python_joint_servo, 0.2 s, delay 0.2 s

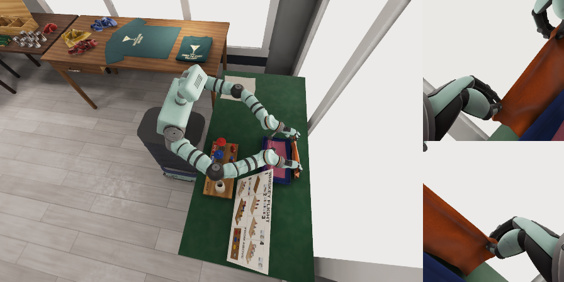R joints 104 58 -83 71 42 -48 92, 835 -246 101, 54 -5 -84, 84 -9 54, 0, tips 13 38 102, 18 48 105, 4 46 104. L joints 111 19 -77 46 42 -55 88, 823 -52 103, 54 -5 -84, -84 9 -54, 0, tips 13 -34 102, 18 -46 104, 4 -47 104. Torso joints 89. Base. Camera 510 -693 1129, -15 46 -87, 98 20 -6
right.servo_j([1.817, 1.010, -1.446, 1.238, 0.733, -0.839, 1.598])
right.gripper.move(0.000)
right.move_thumb(0.013, 0.038, 0.102)
right.move_index(0.018, 0.048, 0.105)
right.move_middle(0.004, 0.046, 0.104)
left.servo_j([1.938, 0.330, -1.347, 0.800, 0.741, -0.954, 1.534])
left.gripper.move(0.000)
left.move_thumb(0.013, -0.034, 0.102)
left.move_index(0.018, -0.046, 0.104)
left.move_middle(0.004, -0.047, 0.104)
torso.move(0.089)
base.move(0.000, 0.000, 0.000)

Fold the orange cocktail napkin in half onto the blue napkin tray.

right.servo_j([1.775, 1.047, -1.429, 1.332, 0.682, -0.886, 1.671])
right.move_thumb(0.014, 0.047, 0.098)
right.move_index(0.017, 0.039, 0.101)
right.move_middle(0.004, 0.043, 0.103)
left.servo_j([1.898, 0.386, -1.339, 0.963, 0.695, -1.053, 1.639])
left.move_thumb(0.014, -0.043, 0.099)
left.move_index(0.017, -0.039, 0.102)
left.move_middle(0.004, -0.044, 0.103)
